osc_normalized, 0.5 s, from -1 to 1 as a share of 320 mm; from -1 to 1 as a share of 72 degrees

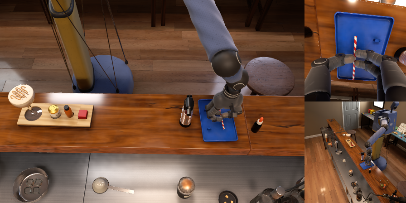R 579 -1063 289, 0 0 -100, -99 10 0, 0, tips 0 -13 158, 15 8 160, -15 9 160. Base. Camera 203 -1598 1308, 9 54 -84, 99 -15 0

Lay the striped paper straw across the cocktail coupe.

[-0.006, 0.011, 0.175, -0.081, 0.005, -0.008, 1.00, 0.000, 0.000, 0.000, 0.000, 0.000, 0.000, 0.000, 0.000, 0.000, 0.000, 0.001, 0.001]
